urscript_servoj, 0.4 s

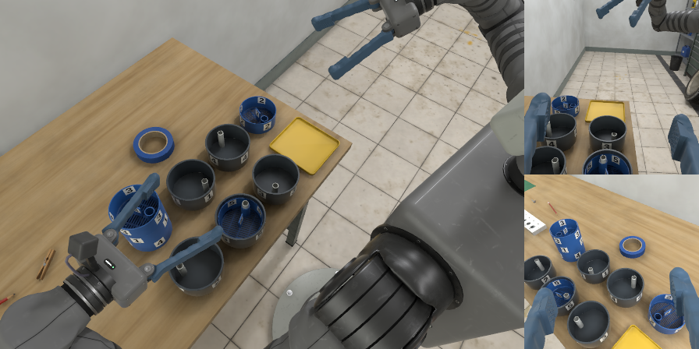R joints 69 54 -37 140 -119 83 -2, 420 -75 387, 45 71 -54, 86 -50 6, 119. L joints 2 39 45 119 -95 125 -89, 335 330 326, 22 -96 -18, -97 -20 -11, 124. Camera 71 402 845, 38 -35 -86, -64 -77 3
servoj([1.2085, 0.9405, -0.6458, 2.4517, -2.0689, 1.4550, -0.0351]) # right
rq_move(11) # right
servoj([0.0321, 0.6723, 0.7767, 2.0837, -1.6508, 2.1740, -1.5573]) # left
rq_move(0) # left

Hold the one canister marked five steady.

servoj([1.3542, 0.7095, -0.9364, 2.3703, -2.2220, 1.5713, -0.1390]) # right
rq_move(56) # right
servoj([-0.0653, 0.6902, 0.6652, 2.0666, -1.7196, 2.1477, -1.7010]) # left
